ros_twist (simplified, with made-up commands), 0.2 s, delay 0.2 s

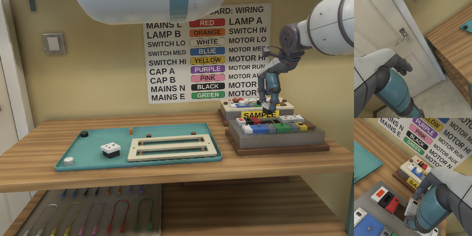R 738 -528 126, -1 1 -100, 99 16 -1, 23, tips 21 28 153, 22 89 154, 9 55 79. L 459 575 290, 0 0 -100, -100 0 0, 119, tips 21 14 152, 30 -130 154, 6 -130 154. Base. Camera -235 -196 396, 95 -2 -30, -3 -100 -4

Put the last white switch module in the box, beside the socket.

right_twist: {linear: {x: 0.002, y: -0.022, z: -0.047}, angular: {x: 0.01, y: -0.01, z: -0.08}}
right_gripper: {position: 0.008}
right_thumb: {thumb_x: 0.000, thumb_y: 0.000, thumb_z: 0.000}
right_index: {index_x: 0.000, index_y: 0.000, index_z: 0.000}
right_middle: {middle_x: 0.000, middle_y: 0.000, middle_z: 0.000}
left_twist: {linear: {x: 0.000, y: 0.000, z: 0.000}, angular: {x: 0.00, y: 0.00, z: 0.00}}
left_gripper: {position: 0.119}
left_thumb: {thumb_x: 0.000, thumb_y: 0.000, thumb_z: 0.000}
left_index: {index_x: 0.000, index_y: 0.000, index_z: 0.000}
left_middle: {middle_x: 0.000, middle_y: 0.000, middle_z: 0.000}
cmd_vel: {linear: {x: 0.000, y: 0.000}, angular: {z: 0.00}}
